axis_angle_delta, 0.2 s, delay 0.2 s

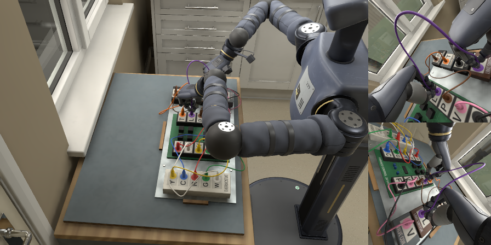R 402 -181 86, 0 0 -100, 82 57 0, 0, tips 15 39 124, 25 53 126, 7 49 125, -10 40 60, -21 40 54. L 486 -66 87, 0 0 -100, -82 58 0, 0, tips 15 -37 124, 24 -49 125, 6 -49 125, -10 -40 59, -21 -39 54. Base. Camera 445 889 977, 5 -70 -71, -100 -8 1

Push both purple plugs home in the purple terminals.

right position: 0.0 -0.1 -0.3; thumb: 0.0 0.8 -0.3; index: -0.2 -0.5 -0.2; middle: 0.0 -0.1 -0.1; ring: 0.0 0.1 -0.1; little: 0.0 0.1 -0.1
left position: 0.0 -0.1 -0.3; rotation: 0.06 1.00 -0.01 0.1; gripper: 0.1; thumb: 0.1 -0.9 -0.3; index: -0.2 0.5 -0.2; middle: -0.1 0.5 -0.2; ring: 0.0 -0.1 -0.2; little: 0.0 -0.2 -0.2
base: 0.0 0.0 0.0
